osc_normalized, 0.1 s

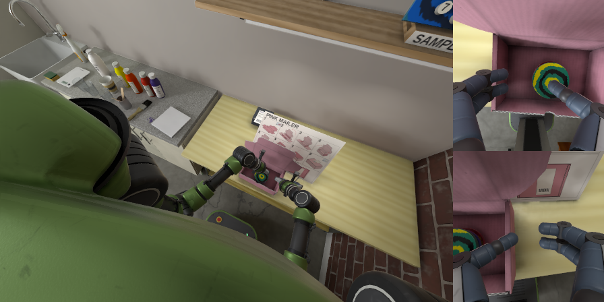R 460 -164 85, 58 -11 -81, -3 -99 11, 28, tips 0 -23 129, 12 22 131, -12 22 130. L 455 26 103, 36 2 -93, -8 -100 -5, 56, tips 0 37 135, 12 -36 138, -12 -36 137. Base. Camera 89 28 916, 42 21 -89, 45 -90 0

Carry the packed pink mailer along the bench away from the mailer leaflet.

[0.002, 0.023, -0.004, 0.005, 0.006, -0.023, 0.56, 0.000, 0.000, 0.000, 0.000, 0.000, 0.000, 0.000, 0.000, 0.000, 0.013, 0.035, -0.008, 0.010, -0.047, 0.001, 0.24, 0.000, -0.012, -0.007, 0.000, 0.008, -0.012, 0.000, 0.005, -0.012, 0.000, 0.000, 0.000]
